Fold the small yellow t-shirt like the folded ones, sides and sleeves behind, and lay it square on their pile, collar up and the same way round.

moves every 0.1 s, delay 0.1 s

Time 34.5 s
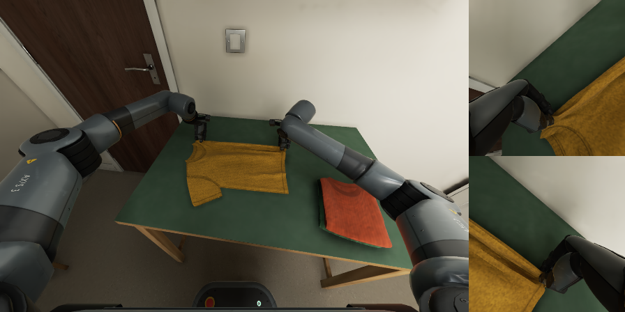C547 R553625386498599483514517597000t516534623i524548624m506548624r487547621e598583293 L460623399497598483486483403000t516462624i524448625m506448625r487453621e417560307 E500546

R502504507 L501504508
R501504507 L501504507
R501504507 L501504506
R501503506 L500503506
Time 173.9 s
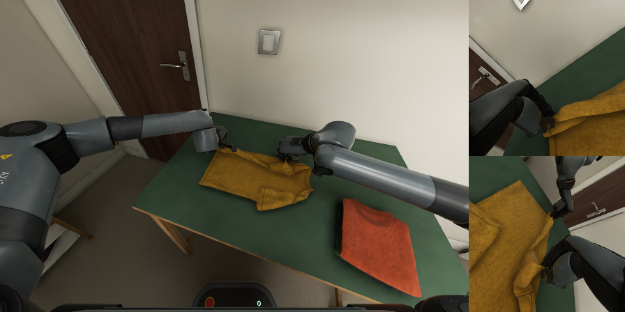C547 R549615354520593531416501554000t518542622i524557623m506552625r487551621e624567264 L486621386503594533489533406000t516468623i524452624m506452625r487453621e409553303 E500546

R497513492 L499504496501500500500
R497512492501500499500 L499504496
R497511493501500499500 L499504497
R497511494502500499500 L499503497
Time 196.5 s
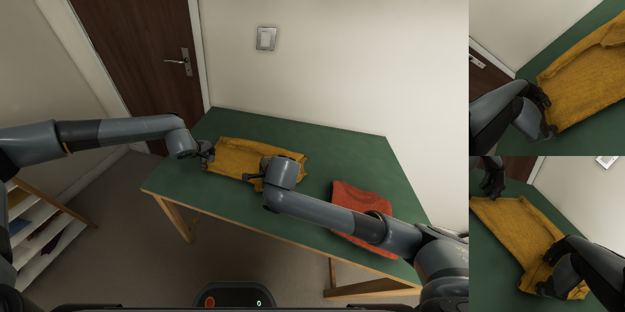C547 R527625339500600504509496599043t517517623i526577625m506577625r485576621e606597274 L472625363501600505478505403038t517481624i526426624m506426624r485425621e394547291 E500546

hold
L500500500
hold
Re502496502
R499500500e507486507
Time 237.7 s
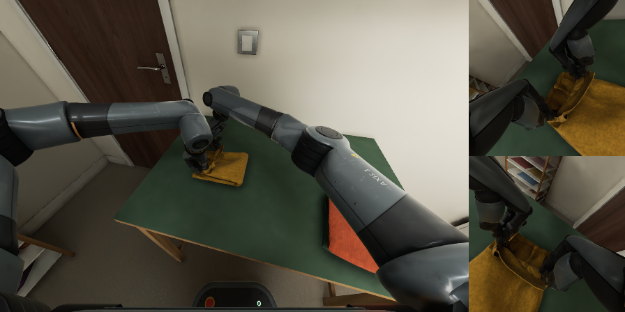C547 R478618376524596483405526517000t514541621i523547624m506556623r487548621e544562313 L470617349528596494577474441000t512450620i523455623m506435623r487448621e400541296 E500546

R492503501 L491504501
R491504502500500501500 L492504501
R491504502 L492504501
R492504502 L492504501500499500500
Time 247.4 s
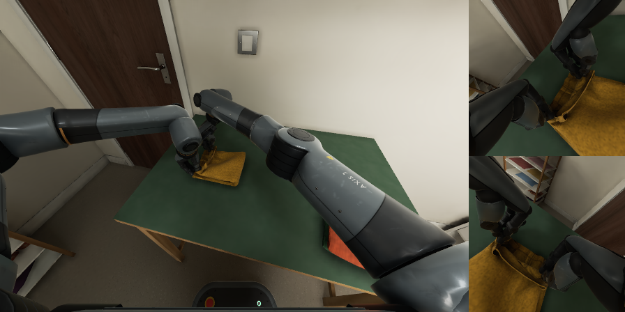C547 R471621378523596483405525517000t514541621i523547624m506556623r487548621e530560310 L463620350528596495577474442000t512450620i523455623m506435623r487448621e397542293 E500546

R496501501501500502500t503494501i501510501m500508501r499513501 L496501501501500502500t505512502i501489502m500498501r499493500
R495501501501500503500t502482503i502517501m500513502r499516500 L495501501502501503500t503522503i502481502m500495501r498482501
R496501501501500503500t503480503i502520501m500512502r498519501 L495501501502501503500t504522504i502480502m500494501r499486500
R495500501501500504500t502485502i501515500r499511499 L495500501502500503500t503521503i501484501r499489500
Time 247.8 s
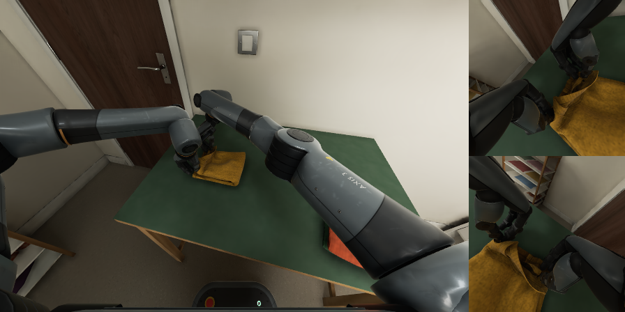C547 R469622378519597484404521517020t516528623i525562625m506568624r486564622e530561309 L461621350524597497578478441015t515466622i525439625m506431624r486433621e396542293 E500546

R494500502501500504500t501494500r499506499 L494500502502500503500t501510501i501490500
R493501502501500505500t500499500 L494500501502500503500
R492501501501500505500r500501500 L493500501503500503500
R493500502501500505500 L492500502503500504500i500499500
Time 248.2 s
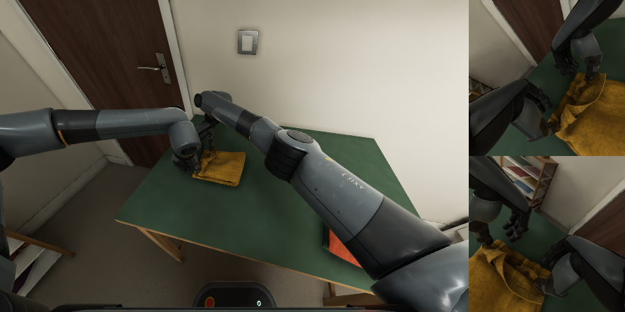C547 R466622379512598486403515518031t517523624i526570625m506571625r485570621e530562309 L458621351520598500578484440030t516476623i526430625m506430624r485429621e396541292 E500546

R493499502501500505500 L492499502503500504500
R492498502501500505500 L492498501503500503500
R492498502501500506500 L492497501502500503500
R493496501501500506500 L493496501502500503500
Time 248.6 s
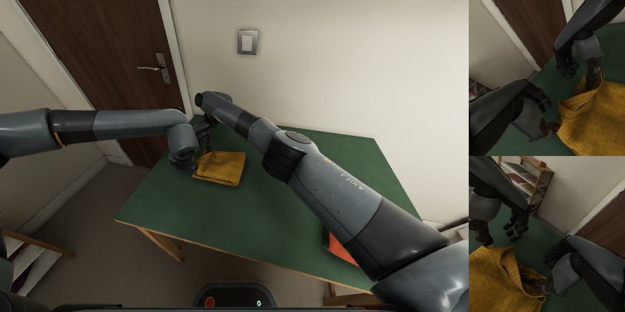C547 R462622380505599487402508518031t517523624i526570625m506571625r485570621e528562309 L455621352516599504579490440030t516476623i526430625m506430624r485429621e396541292 E500546

R497496501 L497496501502500503500
R500495500500500502500 L500495500
R499494500500500502500 L500494500501500501500
R500494500501500502500 L499493500501500501500
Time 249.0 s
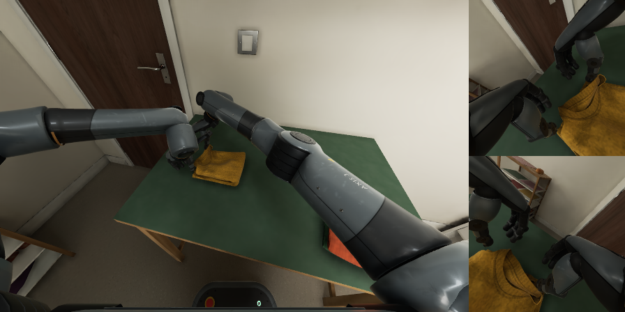C547 R461620380500599487402503518031t517523624i526570625m506571625r485570621e531562310 L453619352512599506579494439030t516476623i526430625m506430624r485429621e395540291 E500546

R499492500e510496503 L500493500501500502500
R501492500500500502500 L500492501501500502500
R500491500 L501492501501500501500
R500492500500500501500 L500492500501500501500
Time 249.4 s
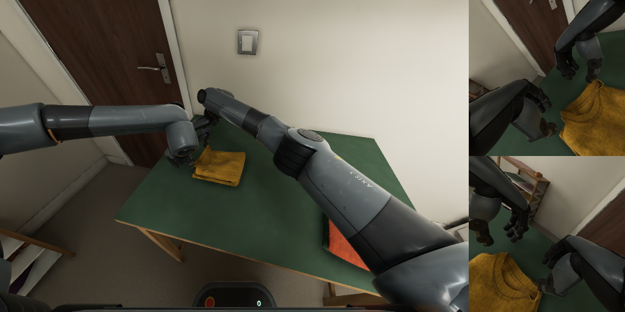C547 R461617380498599488402500518031t517523624i526570625m506571625r485570621e535562311 L453616353510599507579497439030t516476623i526430625m506430624r485429621e396538291 E500546

R500491500500500501500 L500492500501500501500
R500492500500500502500 L500491501501500501500
R500492500 L500492501
R501493500 L500493500500500501500
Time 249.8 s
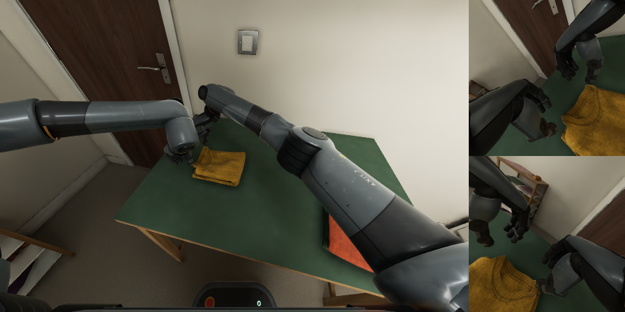C547 R460613380496599488402498518031t517523624i526570625m506571625r485570621e537561312 L453612353509599509579499439030t516476623i526430625m506430624r485429621e396537291 E500546

R500493500501500501500 L500493500
R500494500 L500494500501500501500
R501496500 L500496500
hold
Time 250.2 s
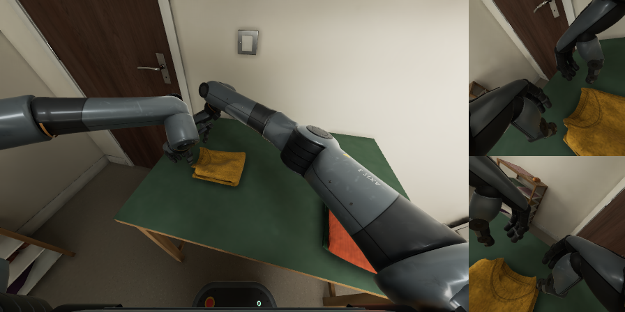C547 R461610380495599489402497517031t517523624i526570625m506571625r485570621e539561312 L453609353507599509579500439030t516476623i526430625m506430624r485429621e396536290 E500546

hold
hold
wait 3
R503500498 L503500499
R506500497 L506500498500499500500
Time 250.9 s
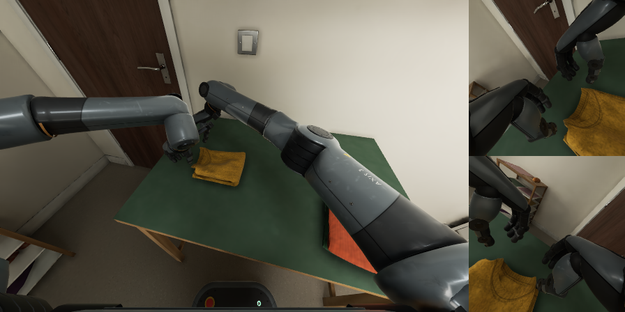C547 R461610380495599489402497517031t517523624i526570625m506571625r485570621e539560312 L453609353507599510579500439030t516476623i526430625m506430624r485429621e396536290 E500546

R508501497501500500500 L509500498
R509502496502500500500 L510501498500499500500
R510503495 L509501497500499501500
R510505495501500500500 L509501497501498501500
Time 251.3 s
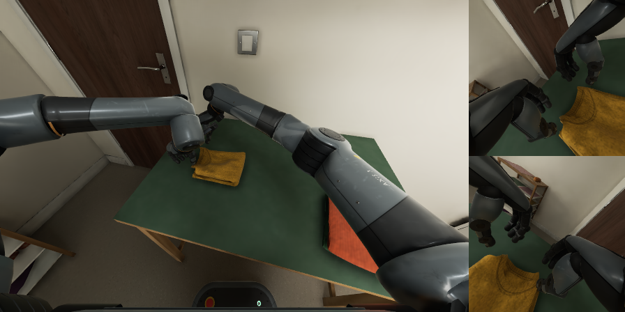C547 R464611379495599491402496517031t517523624i526570625m506571625r485570621e546563313 L457610352507599510580500441030t516476623i526430625m506430624r485429621e398536293 E500546

R508505496502500500500 L509501497
R507507496502500499500 L508501497500499500500
R505509497502500499500 L507500498500499500500
R504511498 L505500498501498501500
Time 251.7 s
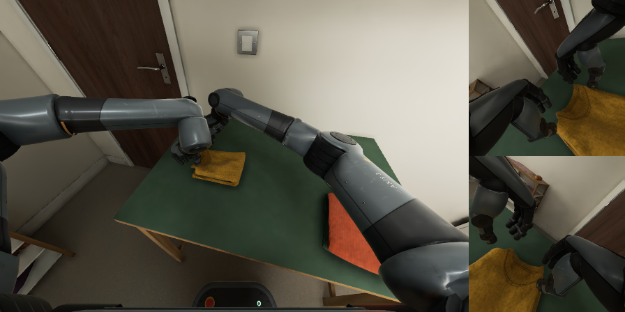C547 R468614377496600493402497517031t517523624i526570625m506571625r485570621e554565313 L460610351506599510581501442030t516476623i526430625m506430624r485429621e401537295 E500546

R503513499501500500500 L504501498501498501500
R503515499502500500500 L504501498
R502516498 L503501499500499500500
R501515499501500501500 L503500499500499500500
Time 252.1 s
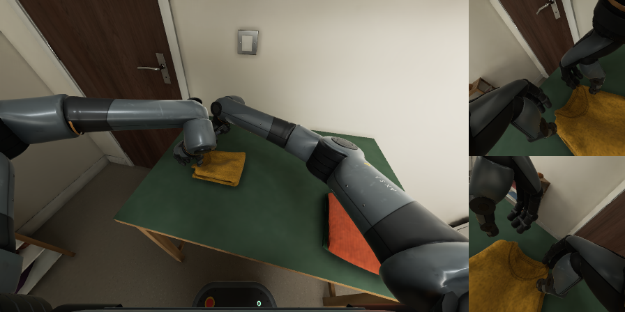C547 R469620376495600496402496517031t517523624i526570625m506571625r485570621e556568313 L462610350505599512583503444030t516476623i526430625m506430624r485429621e403537297 E500546

R500515499 L502500499500499501500
R500513500501500500500 L501500500500499501500
R500507500
hold
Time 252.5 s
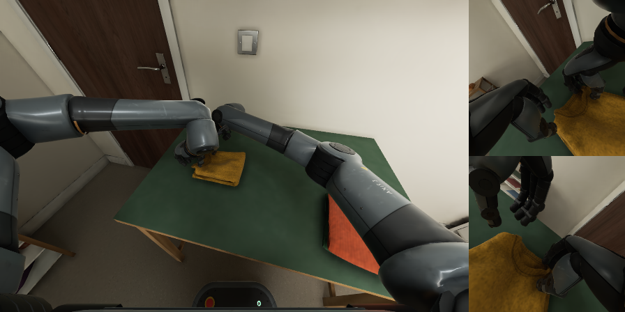C547 R469625376495600497402496517031t517523624i526570625m506571625r485570621e556572312 L463610350504599512584503445030t516476623i526430625m506430624r485429621e404537298 E500546

Rm500499500 L500500499
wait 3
L500500500
hold
R500501500
R500502500
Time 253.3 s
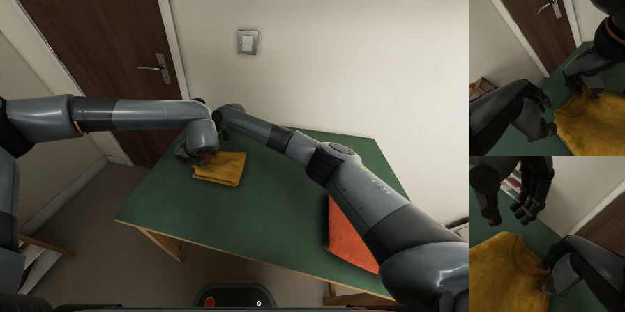C547 R469625376495600497402496517031t517523624i526570625m506570625r485570621e556572312 L463611350504599512584503445030t516476623i526430625m506430624r485429621e404537298 E500546

R500502499
R500502499
hold
R500502500
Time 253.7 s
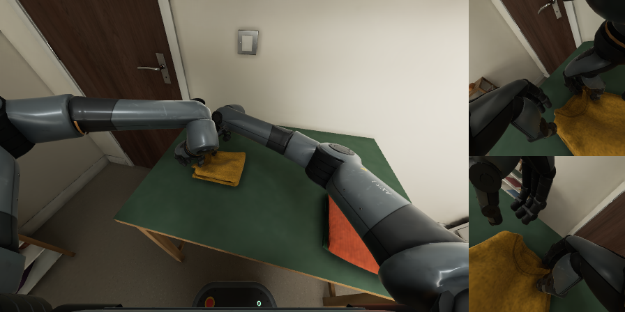C547 R469626376495600497402496517031t517523624i526570625m506570625r485570621e556572312 L463611350504599512584503445030t516476623i526430625m506430624r485429621e404537298 E500546

R500502500
R500502500
R500502500
hold
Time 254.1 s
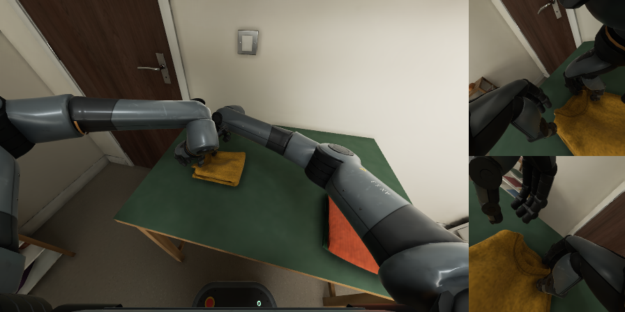C547 R469627376495600497402496517031t517523624i526570625m506570625r485570621e556573312 L463611350504599512584503445030t516476623i526430625m506430624r485429621e404537298 E500546

Rm500501500
R500501500
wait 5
Rm500499500
R500499500
R500494500
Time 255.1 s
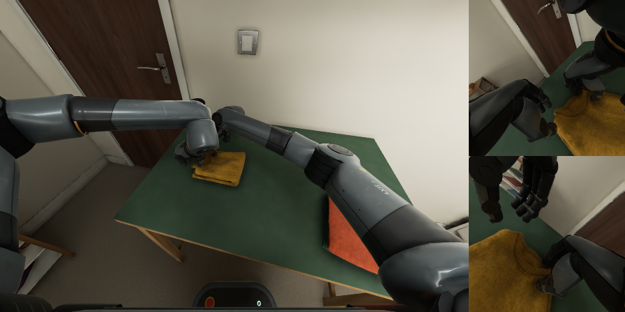C547 R469627376495600497402496517031t517523624i526570625m506571625r485570621e556573312 L463611350504599512584503445030t516476623i526430625m506430624r485429621e404537298 E500546

R501488500
R501483501499499500500m500500499
R501481501m500500499
R501480501498499500500m500501500
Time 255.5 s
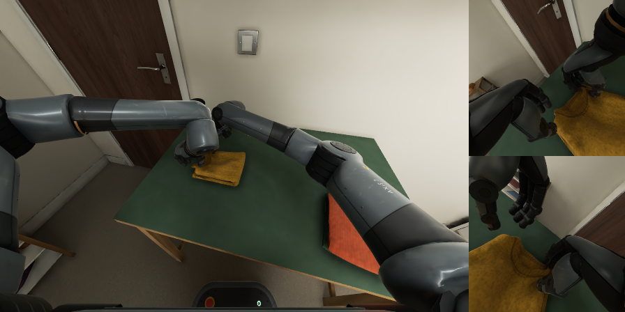C547 R469621377495600496401496516031t517523624i526570625m506570624r485570621e556570312 L463611350504599512584503445030t516476623i526430625m506430624r485429621e404537298 E500546

R502480502498498500500m500500501
R504482503497498501500
R505484502497498501500
R505488502498498500500
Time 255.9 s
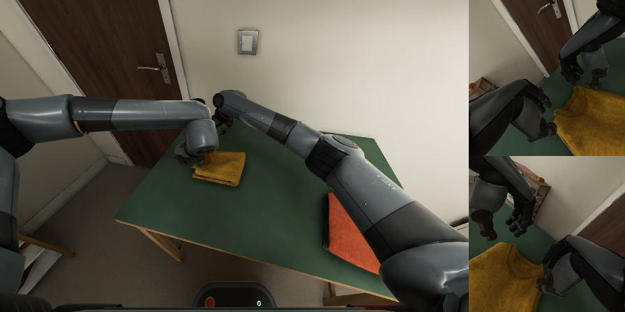C547 R471613377494600492401496514031t517523624i526570625m506570625r485570621e555567313 L463611350504599512584503445030t516476623i526430625m506430624r485429621e404537298 E500546

R504491502498498500500
R502495501
hold
hold
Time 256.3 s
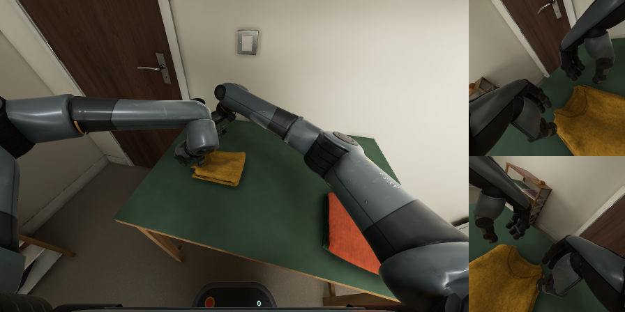C547 R472611378495599490401496512031t517523624i526570625m506570625r485570621e554565313 L463611350504599512584503445030t516476623i526430625m506430624r485429621e404537298 E500546

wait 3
B500500493
B500500477
R502500500 L501500500 B500500458
L503500500 B500500445
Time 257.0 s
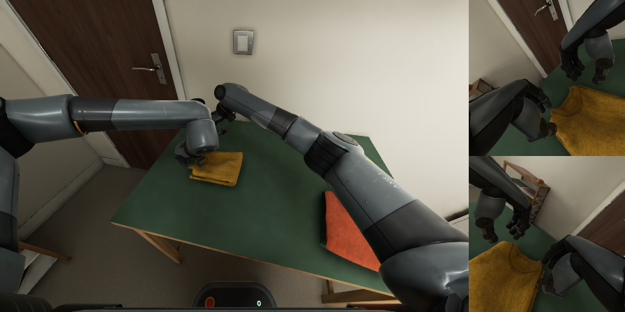C547 R472611378495599490401496512031t517523624i526570625m506570625r485570621e553565314 L463611350504599512584503445030t516476623i526430625m506430624r485429621e403537297 E500546

B500500443
R501499500 B500500451
B500500467
B500500487
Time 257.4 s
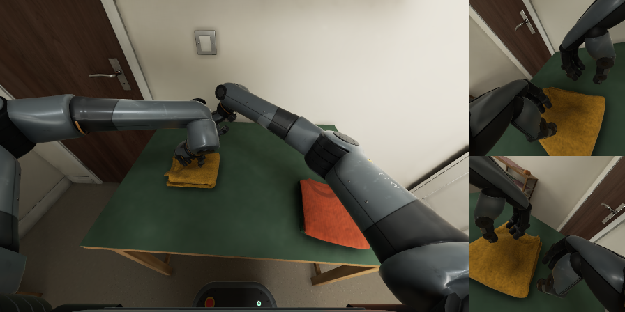C547 R472611378494599490401496512031t517523624i526570625m506570625r485570621e554565313 L463611350503599512584503445030t516476623i526430625m506430624r485429621e404538298 E500546

R497500499 L498500500
L498500500
hold
hold
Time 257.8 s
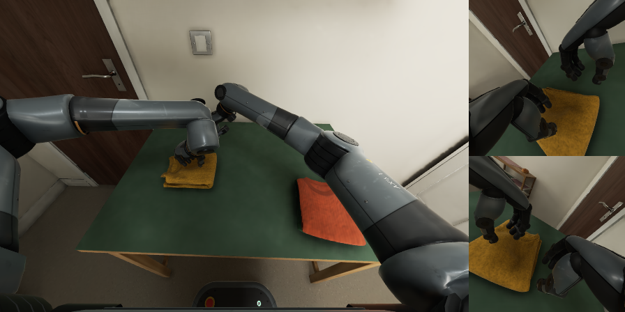C547 R472611378495599490401496512031t517523624i526570625m506570625r485570621e555565313 L463611350504599512584503445030t516476623i526430625m506430624r485429621e404537298 E500546

hold
hold
hold
R500501499500499500500t500498500i500502500m500503500r500503500 L502501498500498500500t501503500i500498500m500497500r500498500
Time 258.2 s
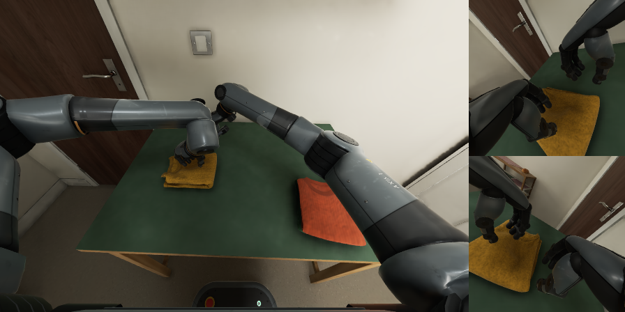C547 R472611378495599490401496512031t517523624i526570625m506570625r485570621e554565313 L463611350504599512584503445030t516476623i526430625m506430624r485429621e404537298 E500546

R502503497500497500500 L504502496500497500500
R502504496499496500500t500498500r500502500 L506503495500496500500
R502504496499495500500 L507504494501495500500t500501500i500499500
R502504496499495500500 L508504494501494500500
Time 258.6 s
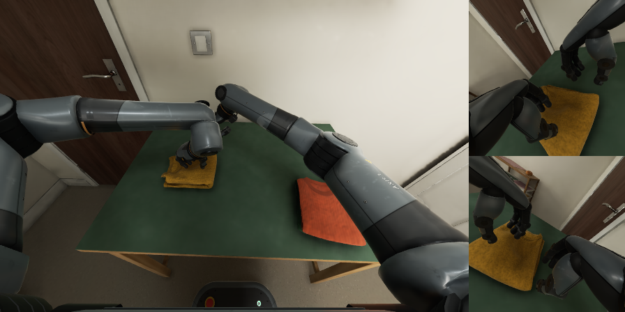C547 R473612377495599489400496508035t517521624i526572625m506573625r485573621e554566313 L465612348503599512586503449035t517479624i526428625m506427624r485427621e406538300 E500546

R503505496499495500500 L508505493500494500500
R503506495499494500500 L509505493500494500500
R503506494500493500500 L509505492500493500500
R502506494500493500500 L509505492501493500500
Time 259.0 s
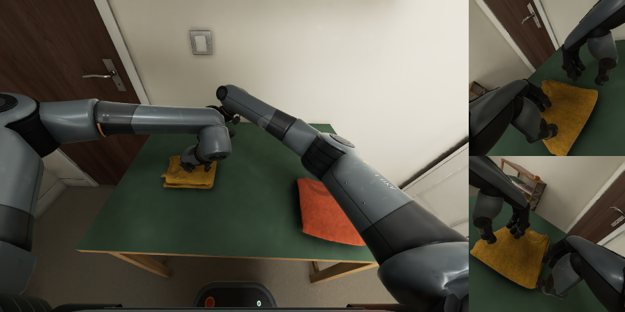C547 R474614375496599488400496499035t517521624i526572625m506573625r485573621e553566313 L468614346502599513591504458036t517479624i526427625m506427624r485427621e410540303 E500546

R503506495499494500500 L509505492501493500500e514500507
R503506495499494500500 L508505492500493500500e516498507
R503505495499494500500 L508504493500493500500e514497506
R502505496499495500500 L508505493500494500500e512497505
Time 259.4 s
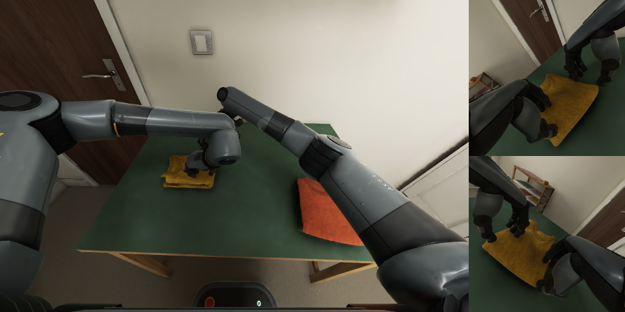C547 R475617373497599487401496490035t517521624i526572625m506573625r485573621e552567313 L472616342500599514595504468036t517479624i526427625m506427624r485427621e416541306 E500546

R501504496499495500500 L507504494500495500500e513499505
R502503496499496500500 L506503495500496500500e511499504
R502503497500497500500 L505503496500497500500e510497503
L503502498500498500500
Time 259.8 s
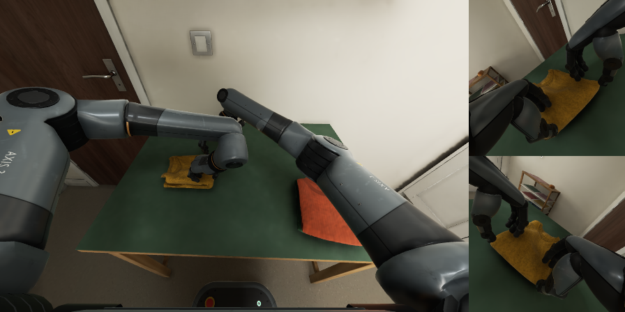C547 R476619371498599485402495483035t517521624i526572625m506573625r485573621e550568313 L475618340499599514597504475036t517479624i526427625m506427624r485427621e421540308 E500546

hold
hold
hold
hold
